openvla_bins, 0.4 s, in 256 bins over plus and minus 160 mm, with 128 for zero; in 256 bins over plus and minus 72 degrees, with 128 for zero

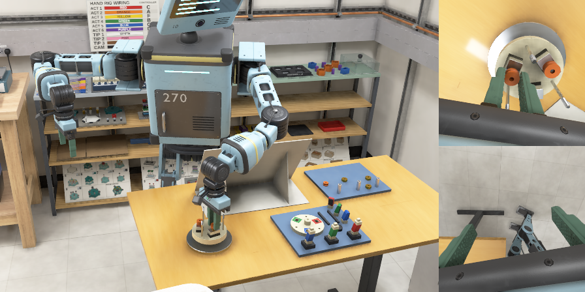R -567 5 1851, -4 89 45, -55 -39 74, 110. L -19 261 1659, -3 89 45, -60 -37 71, 21. Base. Camera 1074, 2 -89 -45

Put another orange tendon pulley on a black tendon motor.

128 128 128 128 128 128 255 128 135 131 128 128 128 25 128 128 128
